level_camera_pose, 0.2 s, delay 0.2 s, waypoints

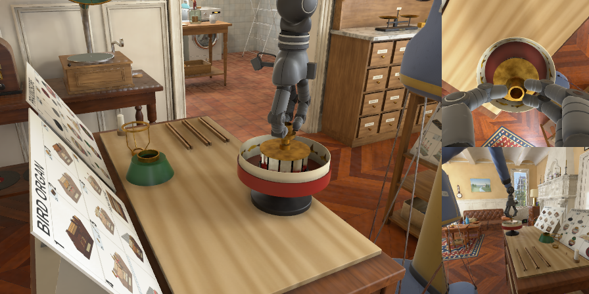R 142 307 747, 0 100 0, 47 0 88, 27, tips 0 -26 159, 15 24 160, -15 24 161. Camera 493, 0 42 91, 100 0 0
R535577437500600500547500588027t500500500i500500500m500500500

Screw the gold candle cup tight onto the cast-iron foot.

R536577437500600500469500595028
